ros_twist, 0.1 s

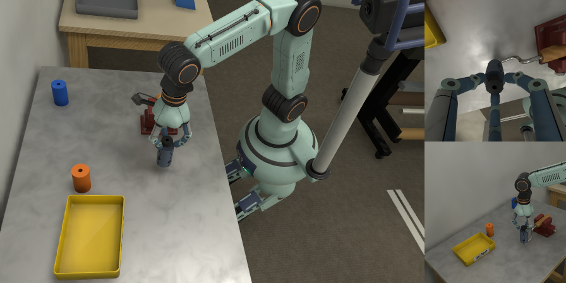R 431 80 138, 0 1 -100, -91 -40 0, 38, tips 0 -27 147, 23 13 147, -23 13 147. Base. Camera 706 622 828, -42 -53 -73, -88 42 20

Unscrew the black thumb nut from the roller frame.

twist: {linear: {x: -0.002, y: -0.001, z: 0.003}, angular: {x: 0.00, y: 0.00, z: 0.00}}
gripper: {position: 0.037}
thumb: {thumb_x: 0.000, thumb_y: 0.000, thumb_z: 0.000}
index: {index_x: 0.000, index_y: 0.000, index_z: 0.000}
middle: {middle_x: 0.000, middle_y: 0.000, middle_z: 0.000}
cmd_vel: {linear: {x: 0.000, y: 0.000}, angular: {z: 0.00}}
